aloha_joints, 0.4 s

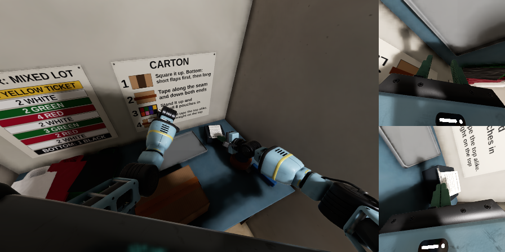R joints 61 27 -75 67 70 -11 93, 639 -91 94, 68 59 -44, 47 12 88, 0. L joints 54 -10 6 56 -41 -93 72, 593 290 109, 13 49 -86, -97 25 0, 46. Torso joints 517. Base. Head 9 41. Camera 93 12 650, 74 11 -66, 15 -99 0
[0.937, -0.175, 0.110, 0.981, -0.716, -1.632, 1.256, 0.42, 1.058, 0.475, -1.309, 1.168, 1.217, -0.191, 1.626, 0.00, 0.517, 0.000, 0.000, 0.000, 0.149, 0.721]

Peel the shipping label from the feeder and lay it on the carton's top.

[0.937, -0.176, 0.108, 0.998, -0.717, -1.639, 1.250, 0.42, 0.959, 0.560, -1.153, 1.396, 0.925, -0.358, 1.854, 0.00, 0.516, 0.000, 0.000, 0.000, 0.152, 0.723]
